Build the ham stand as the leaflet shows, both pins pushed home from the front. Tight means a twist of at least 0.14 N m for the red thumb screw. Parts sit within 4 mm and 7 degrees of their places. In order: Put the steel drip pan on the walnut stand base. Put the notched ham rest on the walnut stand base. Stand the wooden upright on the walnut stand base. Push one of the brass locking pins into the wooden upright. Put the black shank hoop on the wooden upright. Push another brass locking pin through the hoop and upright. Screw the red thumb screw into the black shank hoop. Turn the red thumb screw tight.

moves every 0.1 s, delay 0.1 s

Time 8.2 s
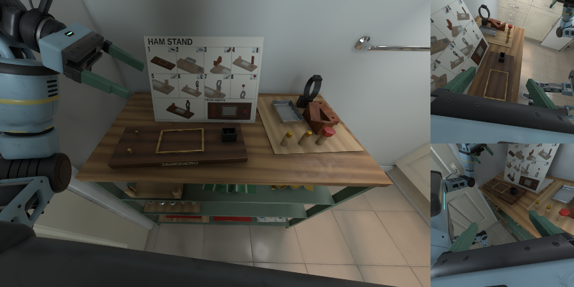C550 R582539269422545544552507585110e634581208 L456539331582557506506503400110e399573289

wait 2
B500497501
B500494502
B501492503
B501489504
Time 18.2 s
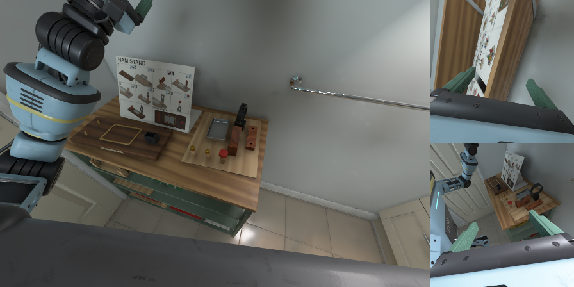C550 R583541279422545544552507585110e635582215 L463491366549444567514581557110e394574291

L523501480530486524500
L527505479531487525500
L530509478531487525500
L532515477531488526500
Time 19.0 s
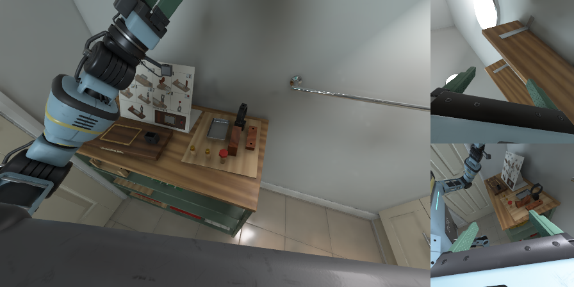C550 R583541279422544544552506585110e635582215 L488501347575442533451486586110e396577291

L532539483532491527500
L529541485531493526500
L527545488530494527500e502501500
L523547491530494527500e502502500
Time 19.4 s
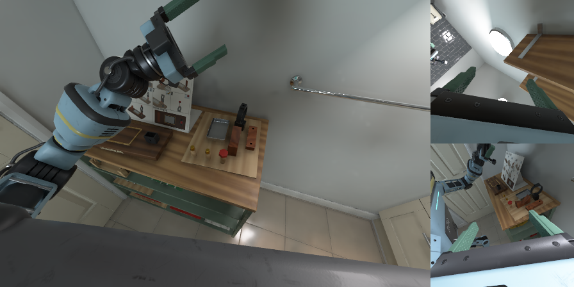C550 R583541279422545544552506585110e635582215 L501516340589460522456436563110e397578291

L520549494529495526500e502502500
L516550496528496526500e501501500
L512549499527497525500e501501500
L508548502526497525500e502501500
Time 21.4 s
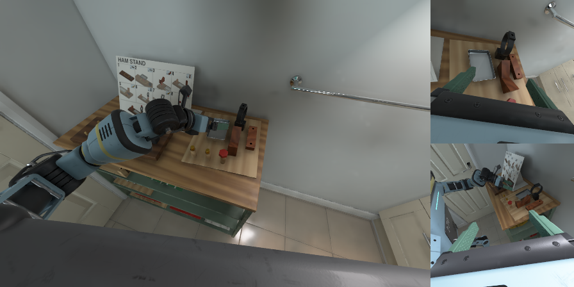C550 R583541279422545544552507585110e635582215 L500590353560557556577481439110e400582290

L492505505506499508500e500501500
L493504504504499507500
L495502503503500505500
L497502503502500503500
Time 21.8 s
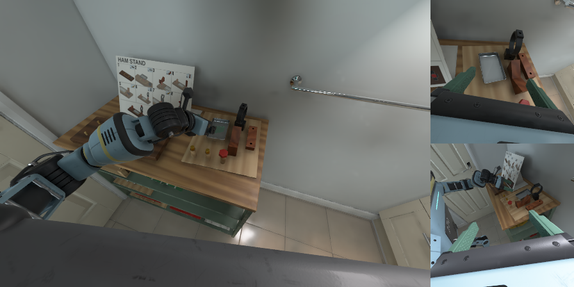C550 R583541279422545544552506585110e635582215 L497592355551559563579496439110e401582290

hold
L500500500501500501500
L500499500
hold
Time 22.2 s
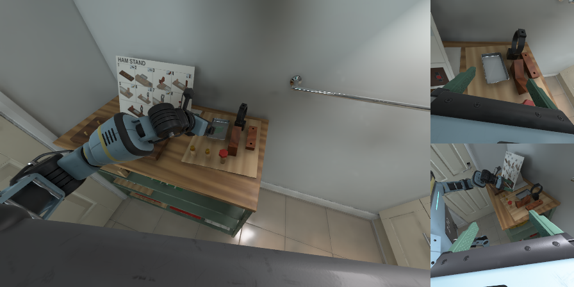C550 R583541279422545544552506585110e635582215 L496593356549559564579500439110e401581290

hold
L501503503499499500500
L503506506497497501500
L505510511495495502500
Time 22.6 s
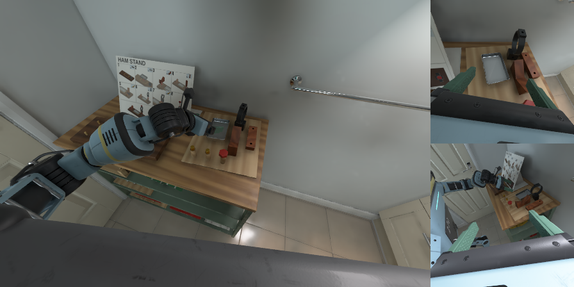C550 R583541279422545544552506585110e635582215 L496593356549559564579500439110e401581291

L507513517493493502500
L508517521491491503500
L509520523490490504500
L509520524490490505500
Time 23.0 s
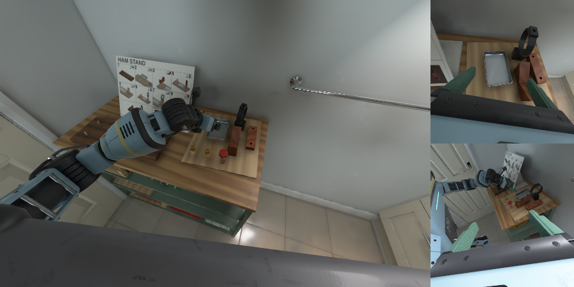C550 R583541279422545544552506585110e635582215 L500600364539569561586496449110e414581296

L509520524490489505500
L509519525491488504500
L509519524492489504500
L508517521493490504500
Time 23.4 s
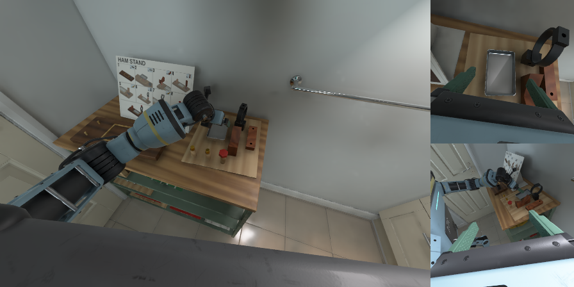C550 R583541279422545544552506585110e635582215 L504609375524580555594496465110e431578301

L507514518494491504500
L505510513496493503500
L503506508498496502500
L501503504499498501500
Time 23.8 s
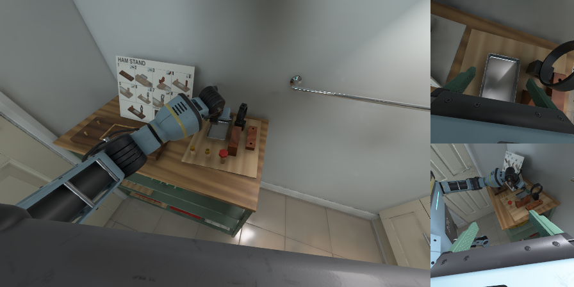C550 R583541279422545544552506585110e635582215 L507615382514585550597498476110e441575303

hold
hold
hold
hold
L500503502
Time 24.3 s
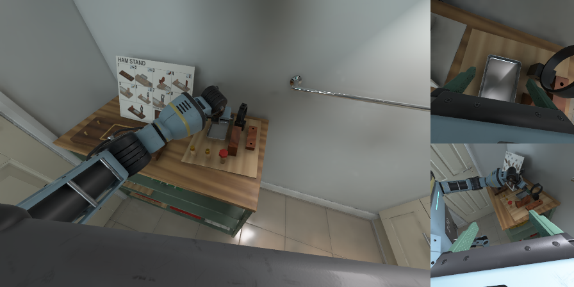C550 R583541279422545544552506585110e635582215 L507616383513586550597499478110e444574303

L501507504
L502511506
L503514508499500499500
L502514509
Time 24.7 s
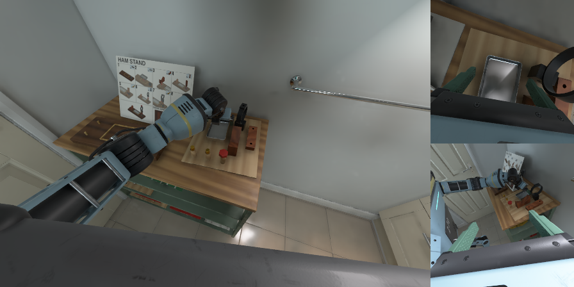C550 R583541279422545544552506585110e635582215 L507618384513586549597499478110e446574303

L502511507
L501508505
L501505502
L500502501
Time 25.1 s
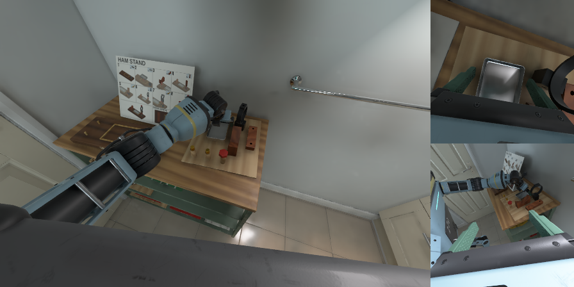C550 R583541279422545544552506585110e635582215 L508624388513586549597497478110e451573302

hold
hold
L500500500500500500460
L500500500500500500460
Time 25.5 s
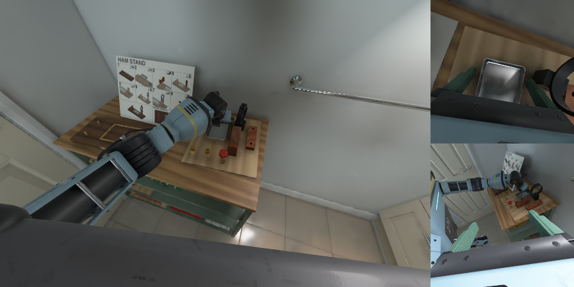C550 R583541279422545544552506585110e635582215 L508624388513586549597498478105e451573302

L500500500500500500460
L500500500500500500460
L500500500500500500490
L500500500500500501490
L500500500500500501490
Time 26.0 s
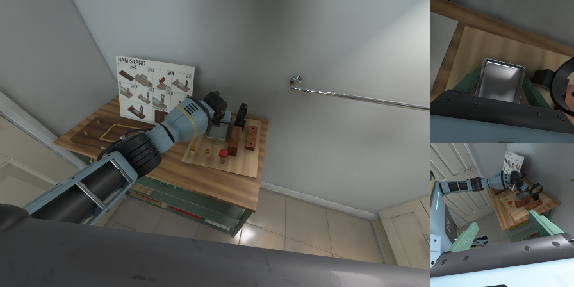C550 R583541279422545544552506585110e635582215 L508624388513586549597498477089e451573302

L500500500500500500500
hold
hold
hold
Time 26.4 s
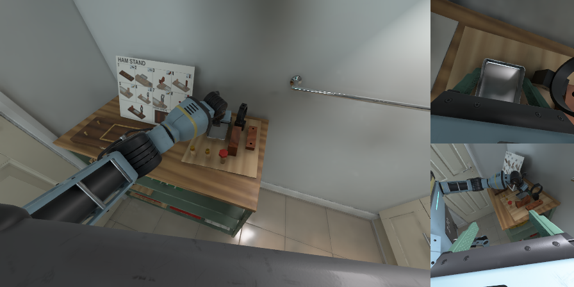C550 R583541279422545544552506585110e635582215 L509624388513586549597498477089e451573302

L499496499
L498491498
L492484494500498500500
L485480488498496500500
L477478481497493499500
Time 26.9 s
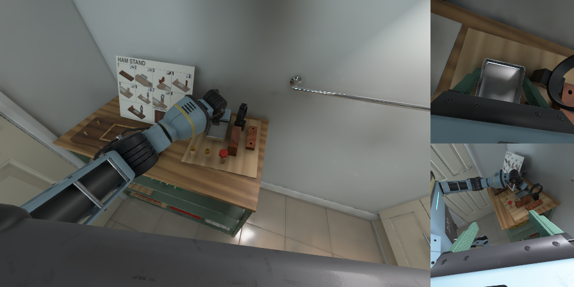C550 R583541279422544544552507585110e635582215 L507620386512586549598498479089e447573303

L470477477497491499500
L463478475496489499500
L458479475496487499500
L455483476496485500500
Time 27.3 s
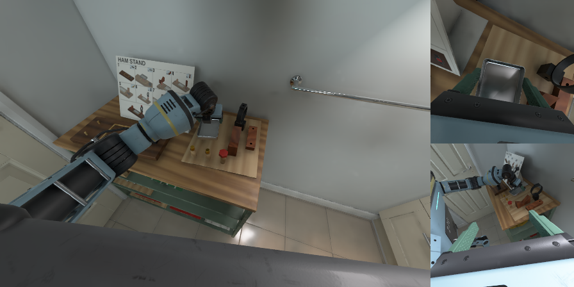C550 R583541279422544544552507585110e635582215 L494610377508588547600496491089e432575303

L453486478495483500500
L451489480495482500500e466498492
L449492481496482500500e463494492
L447494483497481500500e461489491
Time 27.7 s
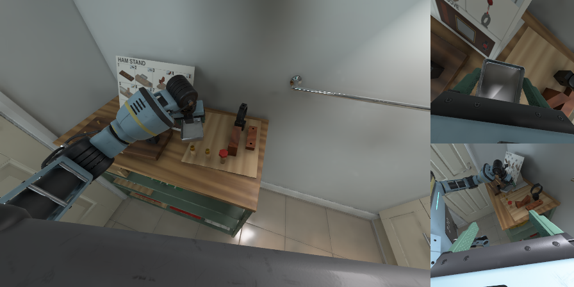C550 R583541279422544544552507585110e635582215 L471603367496591542598496519089e412575299

L446495485497480500500e463487490
L446495487497480501500e465485489
L446498488498479501500e467486488
L446499491499479501500e471490486
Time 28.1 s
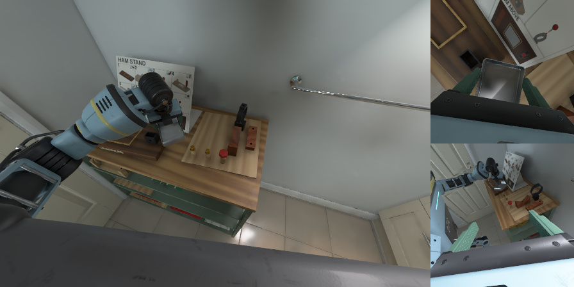C550 R583541279422544544552507585110e635582215 L447602361484592535588497547089e396569294

L445500493499479502500
L445501495500478502500
L446502498501478503500
L446502502501478504500e484491491
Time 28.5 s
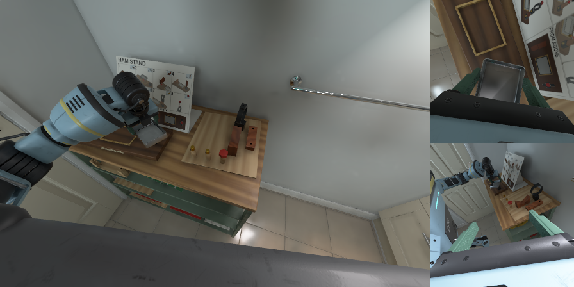C550 R583541279422544544552507585110e635582215 L426602358473592528571499571089e388568289

L447503506502478504500e487487494
L451507511503479503500
L457511514503481504500
L467517516502484504500
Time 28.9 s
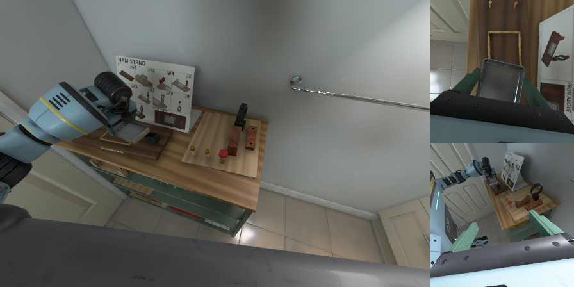C550 R583541279422545544552506585110e635582215 L401605362459589518540500592089e383565286

L476518516503488503500
L485515513502493502500
L493511509501497501500
L499506505
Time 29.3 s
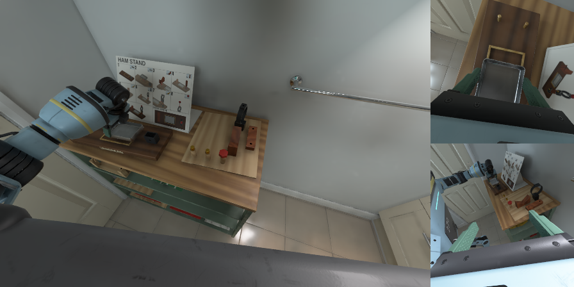C550 R583541279422545544552507585110e635582215 L391612368453587513525499597089e388566289

hold
L500500500
hold
hold
hold
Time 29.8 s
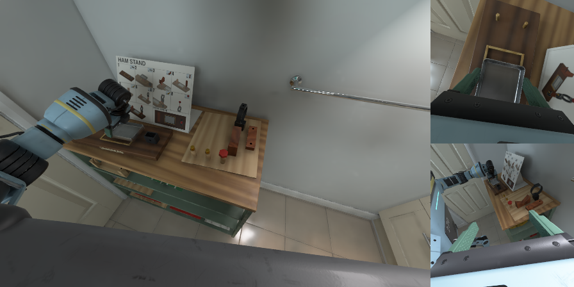C550 R583541279422545544552506585110e635582215 L391613369453587514525498597089e388567289

L497500501
L492501502
L485502503500499500500
L482503504
L484505504
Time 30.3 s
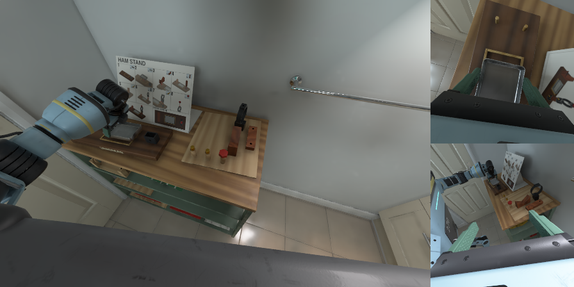C550 R583541279422545544552506585110e635582215 L386614370453587513524498597089e387566289

L488507503500500501500
L494509501
L499509500
L500507500
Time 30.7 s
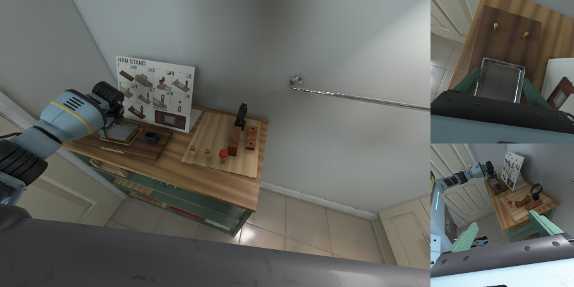C550 R583541279422545544552506585110e635582215 L382617371452587513524499597089e388567289

L500504500
hold
hold
L500501500500500500521
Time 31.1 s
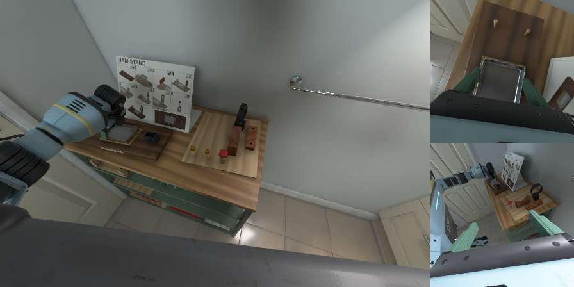C550 R583541279422545544552506585110e635582215 L382619371452587513524498597089e388568289

hold
hold
hold
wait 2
L501495499
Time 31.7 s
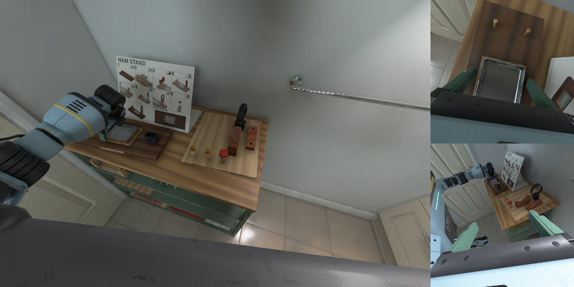C550 R583541279422545544552506585110e635582215 L382619371452587513524498597110e388568289

L504490499
L510485498500502500500
L518482497499504499460
L527482495497507498460
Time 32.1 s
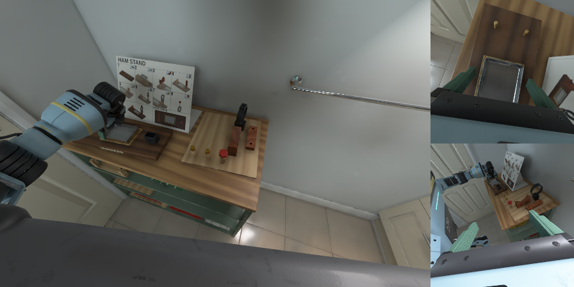C550 R583541279422545544552506585110e635582215 L384615370452587514525498597110e387567289

L536485493496510497462
L545490492496513497500
L550494491495515497500
L552497490495517496500
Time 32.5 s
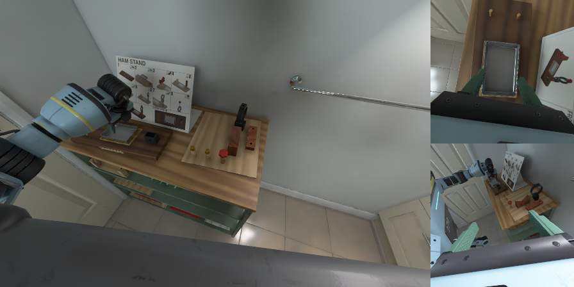C550 R583541279422545544552506585110e635582215 L399609367458589517539501592068e387566290

L551497490496517496500
L551498490496516497500
L552498491496517497500
L552499491496517497500
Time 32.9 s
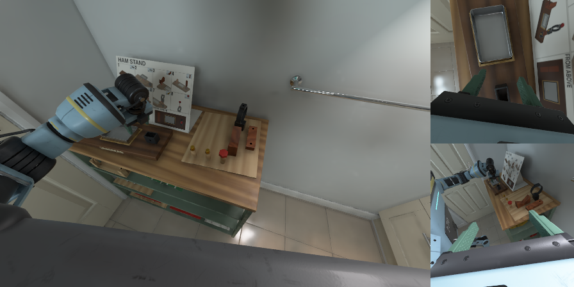C550 R583541279422545544552506585110e635582215 L425607362468592521564505577068e394568293

L551500490497517497500
L552501490498517497500
L552501491498517497500e520500510
L552500491498517498500e521500510
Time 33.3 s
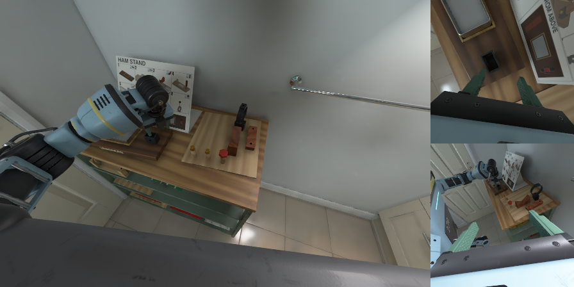C550 R583541279422545544552506585110e635582215 L445607358476594524580505560068e400569296

L551500491499517498500
L551502490499518498500
L552500490499518498500
L552500490500517498500
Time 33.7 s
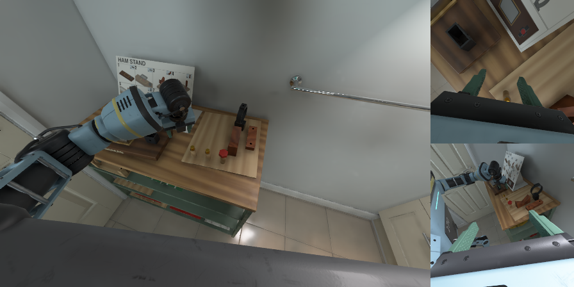C550 R583541279422545544552506585110e635582215 L470607353487595527594503533068e413570301

L551500491501517498500
L551500491501518498500
L552501490501518498500
L552501490502517498500
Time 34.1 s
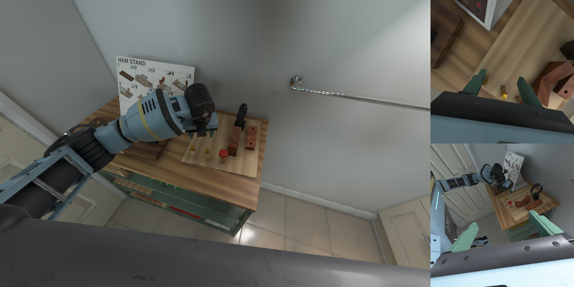C550 R583541279422545544552506585110e635582215 L491607349496595530600501510068e423570304

L551501490502517499500
L545502491502515499500
L538502493502513499500
L527503495502510499500
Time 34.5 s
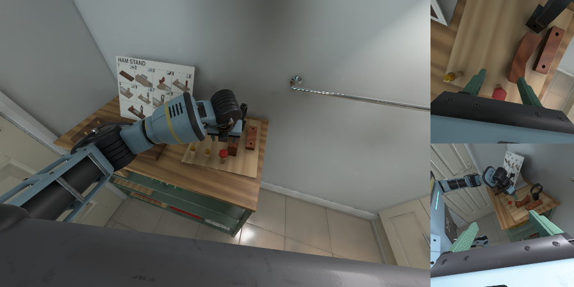C550 R583541279422545544552506585110e635582215 L512608345506594532599499485068e436570305

L517502497501506499500
L508501498
hold
hold
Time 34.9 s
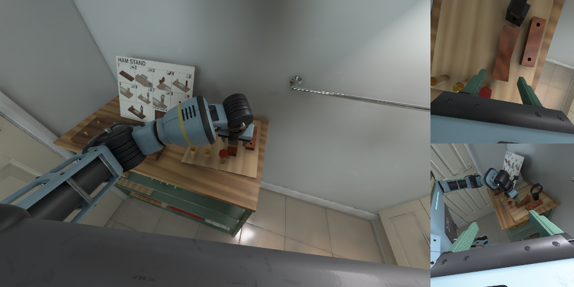C550 R583541279422545544552506585110e635582215 L521609343510594533597499475068e442570305

hold
hold
L500504502
L500508504
L500514506501501500500
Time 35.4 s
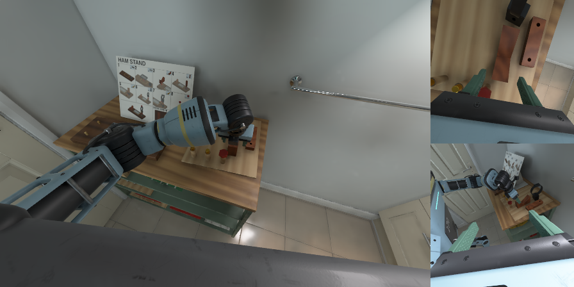C550 R583541279422545544552506585110e635582215 L521610344510594533597499475068e442570305

L500519508
L501523509
L502523508500500499500
L502519506
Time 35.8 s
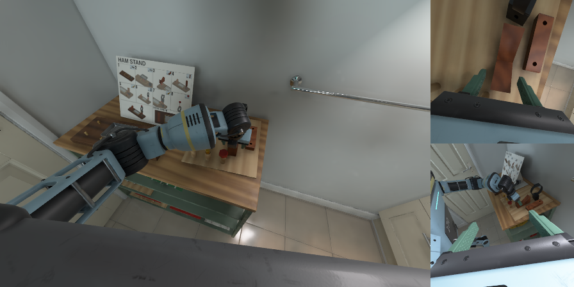C550 R583541279422545544552507585110e635582215 L522620347511594534597498474068e443574303

L501515505
L501510504
L500506502
L500502501
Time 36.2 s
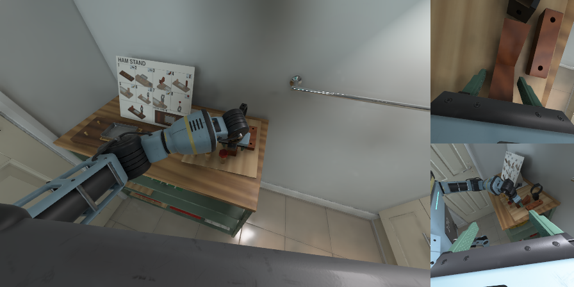C550 R583541279422545544552506585110e635582215 L522624349511594534597498474068e444576302

hold
hold
L500499500500500500460
L500499500500500500460
L500500500500500500460
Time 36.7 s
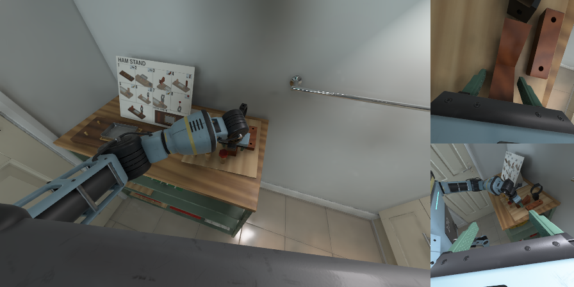C550 R583541279422545544552506585110e635582215 L522625349511593534597498474056e444576302

L500500500500500500460
L500500500500500500490
L500500500500500500490
L500500500500500500490
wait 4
L500496500
L498489500
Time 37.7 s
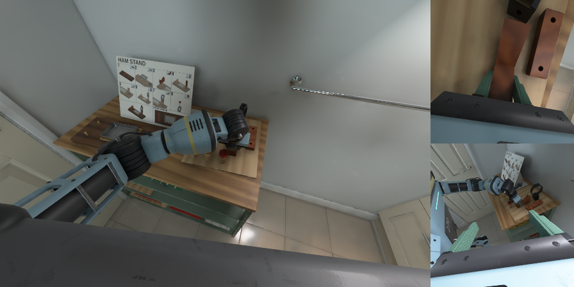C550 R583541279422545544552506585110e635582215 L522624349511593534597498474040e444576302

L492479501
L485472502
L476467503
L468466504
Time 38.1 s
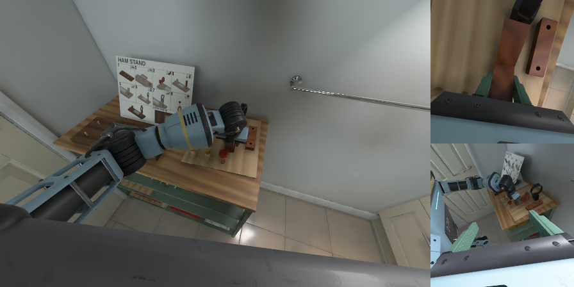C550 R583541279422544544552506585110e635582215 L518616350511593534597498474040e440572304

L461472504
L455480505
L450489506
L447495506499499500500
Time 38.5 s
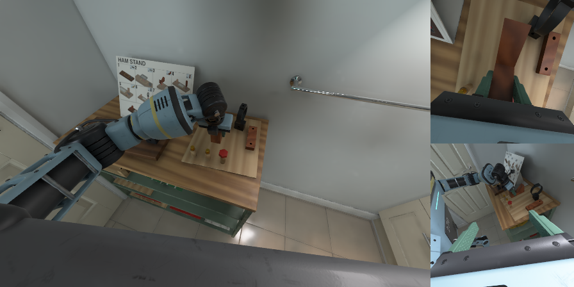C550 R583541279422544544552507585110e635582215 L499603352511593534597498474040e420567304

L446499506
L445500506
L445499506
L445499506
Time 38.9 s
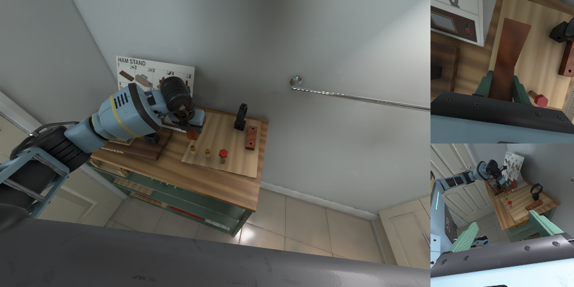C550 R583541279422544544552507585110e635582215 L475603355511593534597498475040e401567298

L446500506
L445500506
L445499506
L445500506
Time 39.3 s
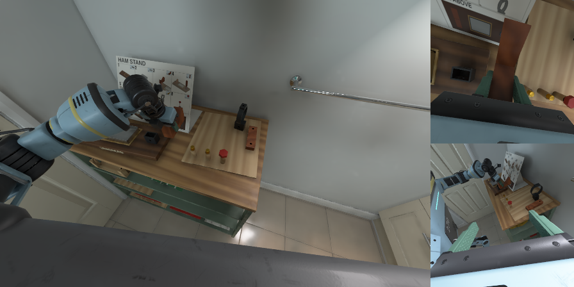C550 R583541279422544544552507585110e635582215 L454603357511593534597498475040e389565291

L445500506
L445500506
L445501506
L446503506e481490481
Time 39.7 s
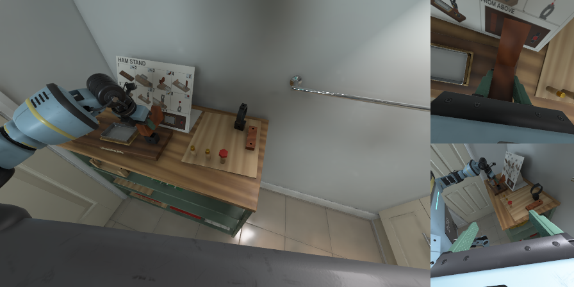C550 R583541279422544544552506585110e635582215 L426603361511593534597498475040e375561279

L446504506
L445504506501499501500
L445505506
L446506506
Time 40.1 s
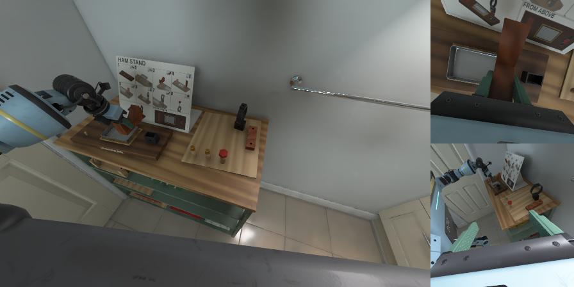C550 R583541279422544544552506585110e635582215 L402605364510593535597499475040e369558272

L446506506
L447506506
L452505505
L459504504
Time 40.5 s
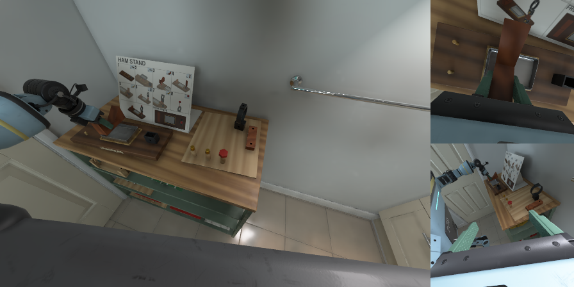C550 R583541279422545544552506585110e635582215 L381607366510593535597499476040e367558270

L471503503
L482502502
L492501501
hold
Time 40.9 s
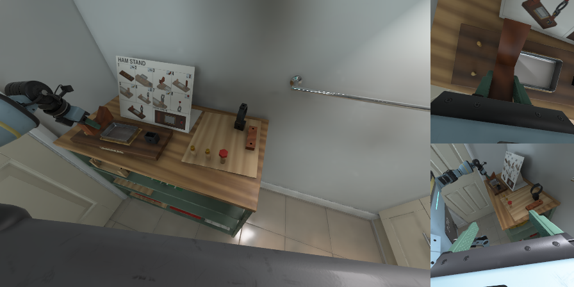C550 R583541279422545544552506585110e635582215 L367609368509593535597499476040e368558271

hold
hold
hold
L496500501
L491501503500500499500
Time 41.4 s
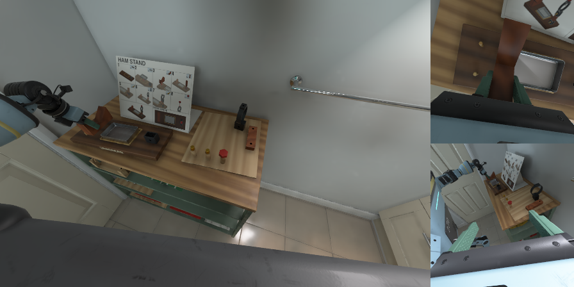C550 R583541279422545544552506585110e635582215 L367609368509593535597500476040e368558271

L484502505
L479503507
L475503507
L475504507
